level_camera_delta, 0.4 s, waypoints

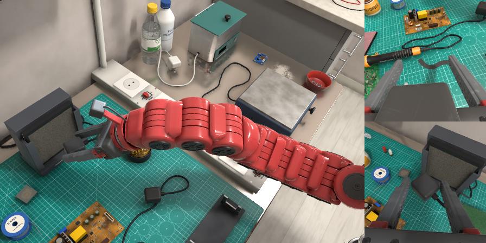R -170 581 377, -77 62 16, 21 0 98, 52. L -5 670 75, -56 58 60, 75 4 66, 80. Camera 750, 8 78 62, 99 -11 0

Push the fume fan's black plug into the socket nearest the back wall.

R516447584500485500491 L500500500500500500500
